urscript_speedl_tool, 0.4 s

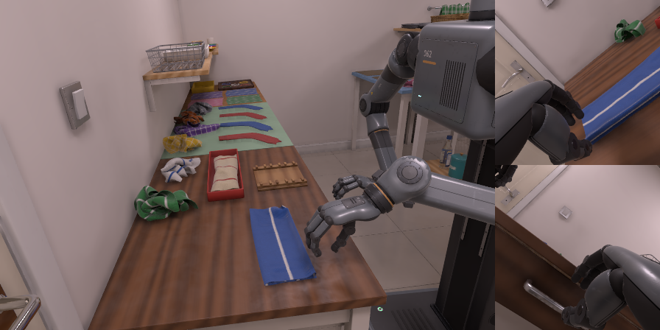R 274 569 924, -81 58 -7, -58 -82 -4, 39, tips 17 19 124, 26 74 124, 6 75 125, -15 76 121. L 133 453 566, -31 95 -3, 95 31 7, 33, tips 17 -22 124, 26 -72 124, 6 -71 124, -15 -72 121. Base. Camera 1325, -3 41 91, 100 8 0

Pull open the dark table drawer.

speedl(in_tool([0.002, -0.005, 0.015, 0.00, 0.00, 0.00]), a=5) # right
rq_move(186) # right
set_thumb([0.000, 0.022, -0.001]) # right
set_index([0.000, -0.012, -0.001]) # right
set_middle([0.000, -0.009, -0.001]) # right
set_ring([0.000, -0.013, 0.000]) # right
speedl(in_tool([0.000, 0.000, 0.000, 0.00, 0.00, 0.00]), a=5) # left
rq_move(167) # left
set_thumb([0.000, 0.000, 0.000]) # left
set_index([0.000, 0.000, 0.000]) # left
set_middle([0.000, 0.000, 0.000]) # left
set_ring([0.000, 0.000, 0.000]) # left
set_base([0.000, 0.000, 0.000])
